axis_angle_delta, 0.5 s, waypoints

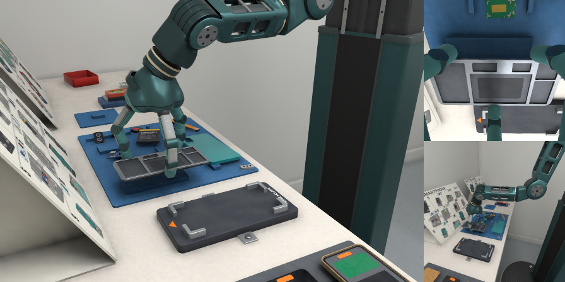R 462 -59 60, 1 0 -100, -72 69 -1, 96, tips 0 -55 153, 47 27 153, -51 30 153. Base. Camera 807 496 369, -59 -70 -40, -76 65 0

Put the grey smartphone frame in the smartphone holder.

position: -1.6 11.6 0.4; rotation: -0.98 -0.07 -0.18 1.2; gripper: 8.1; thumb: 0.0 0.4 0.0; index: -0.4 -0.2 0.0; middle: 0.9 -0.5 0.0
base: 0.0 0.0 0.0
